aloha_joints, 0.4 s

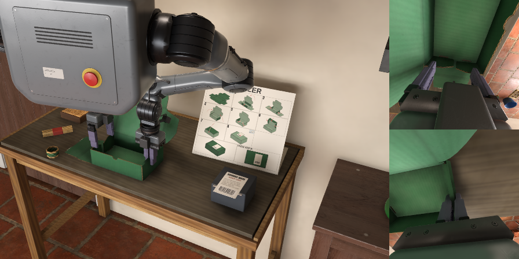R joints 56 19 -102 102 -72 -36 2, 286 -44 67, 1 2 -100, -21 -98 -2, 10. L joints 61 39 -99 107 -68 -30 52, 344 168 89, 1 0 -100, -97 22 -1, 86. Torso joints 570. Base. Camera -844 -468 927, 83 19 -52, 24 -97 2
[1.057, 0.675, -1.736, 1.870, -1.193, -0.525, 0.900, 0.91, 0.976, 0.337, -1.780, 1.787, -1.256, -0.636, 0.043, 0.11, 0.570, 0.000, 0.000, 0.000]

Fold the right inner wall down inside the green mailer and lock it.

[1.076, 0.698, -1.730, 1.897, -1.219, -0.505, 0.878, 0.85, 0.964, 0.332, -1.791, 1.765, -1.239, -0.643, 0.025, 0.08, 0.568, 0.000, 0.000, 0.000]
